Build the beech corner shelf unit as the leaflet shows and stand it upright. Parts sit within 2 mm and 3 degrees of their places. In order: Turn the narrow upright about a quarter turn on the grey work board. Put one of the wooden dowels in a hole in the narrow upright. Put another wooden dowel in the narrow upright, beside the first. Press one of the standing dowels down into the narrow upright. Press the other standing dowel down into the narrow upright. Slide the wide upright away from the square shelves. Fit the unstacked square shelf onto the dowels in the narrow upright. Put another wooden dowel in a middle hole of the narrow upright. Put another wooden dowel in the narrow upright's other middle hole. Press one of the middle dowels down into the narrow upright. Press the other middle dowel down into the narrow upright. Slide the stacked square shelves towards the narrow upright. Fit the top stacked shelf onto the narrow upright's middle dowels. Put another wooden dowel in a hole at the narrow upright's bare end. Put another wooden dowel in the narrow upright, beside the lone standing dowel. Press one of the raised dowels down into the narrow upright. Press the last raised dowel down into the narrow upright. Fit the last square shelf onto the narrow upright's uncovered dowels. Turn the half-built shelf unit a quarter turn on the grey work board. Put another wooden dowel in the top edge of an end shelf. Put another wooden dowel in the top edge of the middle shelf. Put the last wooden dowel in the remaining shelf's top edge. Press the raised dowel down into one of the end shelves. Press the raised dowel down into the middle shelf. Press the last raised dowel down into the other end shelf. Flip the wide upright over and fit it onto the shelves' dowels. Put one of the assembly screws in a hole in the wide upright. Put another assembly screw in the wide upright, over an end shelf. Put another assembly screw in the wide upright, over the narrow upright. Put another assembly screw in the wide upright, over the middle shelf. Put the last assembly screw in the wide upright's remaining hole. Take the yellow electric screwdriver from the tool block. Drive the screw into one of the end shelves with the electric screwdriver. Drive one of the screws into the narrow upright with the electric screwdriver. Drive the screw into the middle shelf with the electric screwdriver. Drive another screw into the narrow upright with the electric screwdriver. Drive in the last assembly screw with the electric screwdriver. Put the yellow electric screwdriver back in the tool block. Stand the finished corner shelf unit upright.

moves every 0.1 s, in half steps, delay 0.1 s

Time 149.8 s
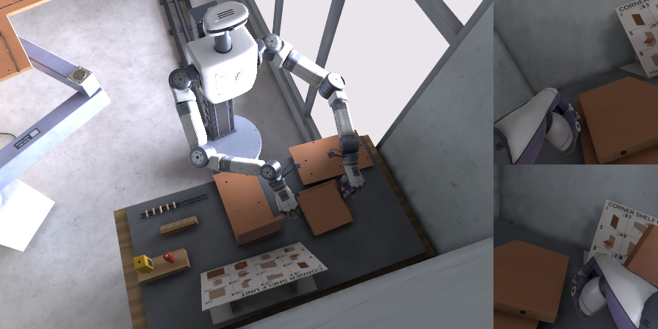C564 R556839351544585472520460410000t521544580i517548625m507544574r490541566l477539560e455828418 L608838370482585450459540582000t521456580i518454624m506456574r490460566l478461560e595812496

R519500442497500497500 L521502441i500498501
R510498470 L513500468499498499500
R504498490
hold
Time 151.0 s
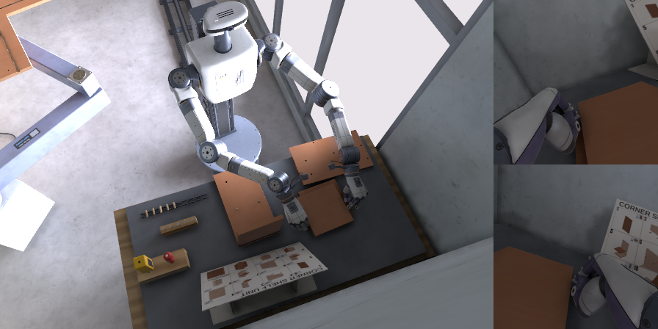C564 R563840344545585472522459411000t521544580i517550625m507544574r490541566l477539560e464822420 L609839363487585449455541580000t521456580i517451625m506456574r490460566l478461560e590810488

R529496516 L468498487i500501500
R528484517 L466484488
R524466522i501496499 L465466492i501504499
R521446530i502491497e499482493 L462448498i501505499
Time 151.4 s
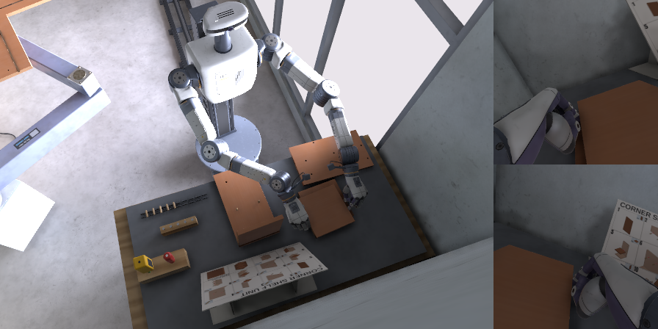C564 R564838344544585472522460411000t521544580i516555627m507544574r490541566l477539560e465820420 L608837363488585449454540579000t521456580i516446626m506456574r490460566l478461560e590808488

R516432537i502489497 L460436508
R513424548i502488496 L457426519i501507498
R508422560i502487496 L451424530i501508498e529470530
R505426571503494497500i502486496 L447426540500506503500i501509497
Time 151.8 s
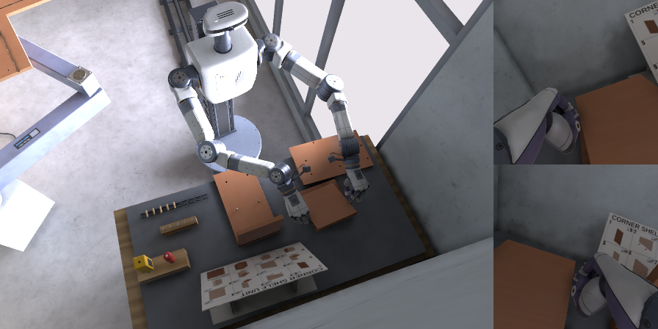C564 R562824350544585471521459411000t521544580i516555626m507544574r490541566l477539560e462818417 L606824368488585449454540579000t521456580i516447626m506456574r490460566l478461560e596803494

R502432579i503486495 L444434549i502510497
R499444585504492499500 L443444556501508504500i502513496
R499458588504492499500 L440458558
R500470583i501493497e489504497 L440472553501508504500i503515495
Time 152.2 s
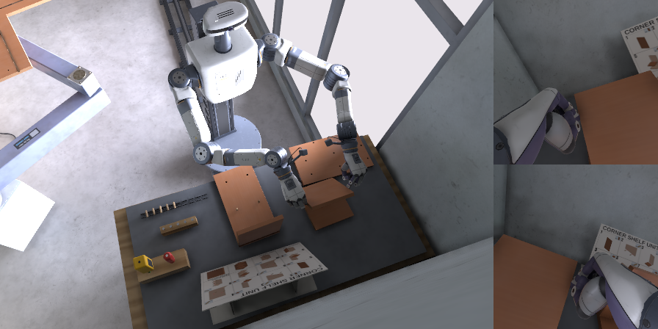C564 R557814362543586473522461410000t521544580i518546624m507544574r490541566l477539560e457818415 L601813381488586451453539579000t521456580i516447626m506456574r490460566l478461560e603800506

R502480579503494497500i501493497 L440482547i502513495
R503488569 L443488539i503514495
R508490562503494497500 L447488532i503514495
R505472543503496497500 L452470516500506506500i502513495e503486506
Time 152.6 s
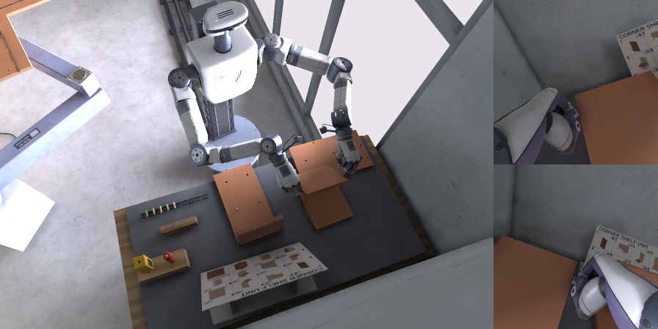C564 R552811373543587474522462410000t521544580i518545624m507544574r490541566l477539560e454820414 L597811392488586451453538579000t521456580i517448626m506456574r490460566l478461560e606800514

R500450525501500496500 L452450499500502506500i502516494e496476487
R480442519501506496500i501496499 L438444496499500504500i502512495e493474479
R459452523501508496500i501497499 L421452502499498501500
R435470524500508497500i501495498 L397470503499498501500i502510496
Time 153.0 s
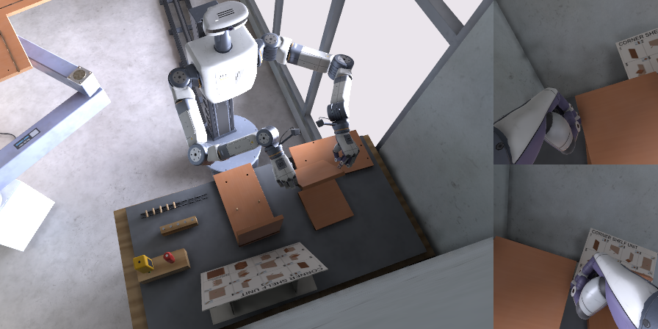C564 R545801375542586472516462409000t521544580i517547624m507544574r490541566l477539560e452817412 L591802393489586451449538577000t521456580i518455623m506456574r490460566l478461560e606795513

R415486521501506499500i501495498e441510488 L377484499499498501500i502511495
R405500506i501495498e422516489 L367494487i501509496
R404500490501498499500i501494498e417516492 L365496472
R407502482e414516497 L369498465500504503500i501507497
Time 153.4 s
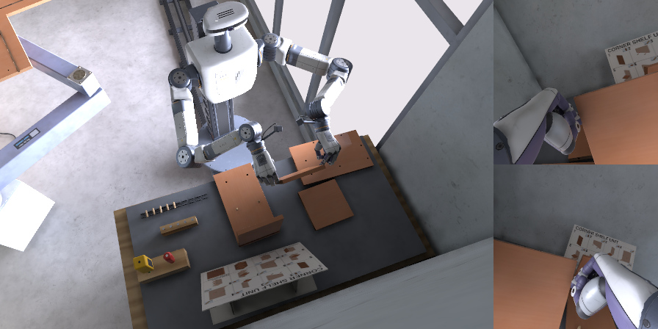C564 R524800374541586470512462408000t521544580i517547624m507544574r490541566l477539560e436820410 L570800391491586450447538576000t521456580i518456623m506456574r490460566l478461560e602794503

R408500480e412514501 L369500465i501507497
R408500480i501494498e414510506 L370498467i501506497
R407500479e414512511 L370498467
R408500480e415508516 L372496465i501506497
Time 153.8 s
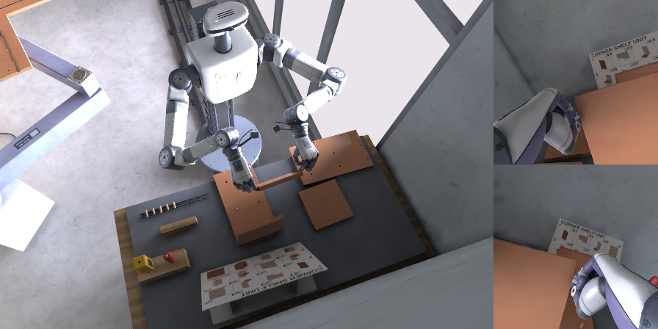C564 R502800367541586470512462408000t521544580i517549625m507544574r490541566l477539560e416822411 L548801385490586450447538576000t521456580i517453624m506456574r490460566l478461560e592792488

R413502482i502492497e416504520 L376498467i501507497
R422504483e423502521 L387502473i501507497
R435504485i502491496 L401502476i501507498
R451506489 L417504480e445492458
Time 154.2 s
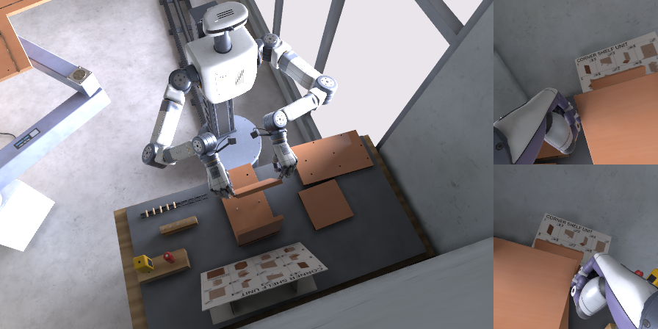C564 R483801361541586470512463408000t521544580i517550625m507544574r490541566l477539560e399823415 L529801378491586450447538576000t521456580i517450625m506456574r490460566l478461560e580791476

R462506492 L430504482
R483504500i502489495 L451502489i502511496
R501500504i502490496 L469500497i502512496
Li502513495
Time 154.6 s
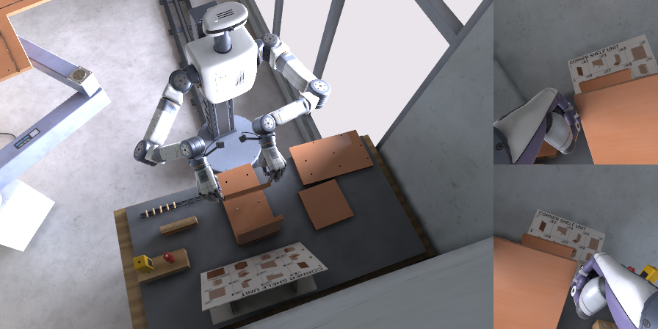C564 R476801359541586470512462408000t521544580i517548624m507544574r490541566l477539560e393823417 L522802376491586450447538576000t521456580i517449625m506456574r490460566l478461560e575790472

Li502513495
Ri502489496 Li502510496
Li502509496
Ri502489496
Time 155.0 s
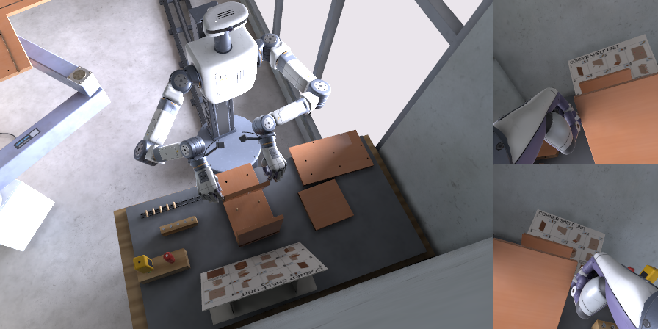C564 R476801359540586470512462408000t521544580i517548625m507544574r490541566l477539560e393823417 L522802376491586450447538576000t521456580i518455624m506456574r490460566l478461560e575790473

Li501509496
R515502510 Li500507497
Li499505498
Li499505497
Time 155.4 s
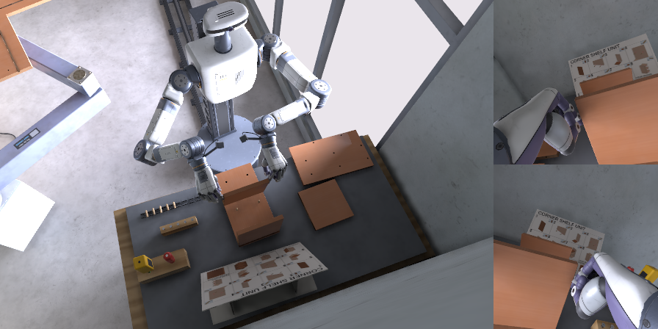C564 R476801359540586470512462408000t521544580i517547624m507544574r490541566l477539560e393823418 L522802376491586450447538576000t521457581i518456623m506456574r490460566l478461560e575790473

Li501506497
Ri501492497 Li500505498
Ri501493497 Li501507497
R515500504 L480498497i501507497
